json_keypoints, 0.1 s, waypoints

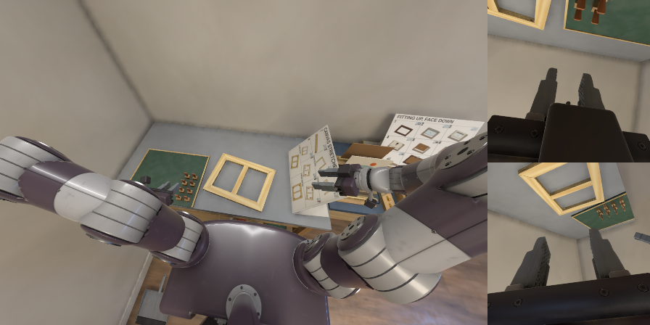R 324 -216 366, 30 63 -72, -90 44 1, 52. L 266 359 249, 80 -1 -61, 2 100 0, 31. Base. Camera 10 11 882, 55 8 -83, 15 -99 0
{"right": {"points": [288.4, -292.2, 451.4, 356.6, -232.2, 365.2, 292.1, -200.7, 365.9]}, "left": {"points": [170.6, 360.7, 322.0, 266.5, 384.4, 249.1, 265.7, 333.6, 249.4]}, "base": [0.0, 0.0, 0.000]}

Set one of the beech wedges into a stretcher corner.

{"right": {"points": [288.7, -291.9, 451.6, 356.8, -231.5, 365.6, 292.1, -200.4, 366.1]}, "left": {"points": [169.5, 363.4, 289.5, 265.2, 387.2, 216.7, 264.6, 336.3, 216.9]}, "base": [0.1, -0.9, 0.000]}
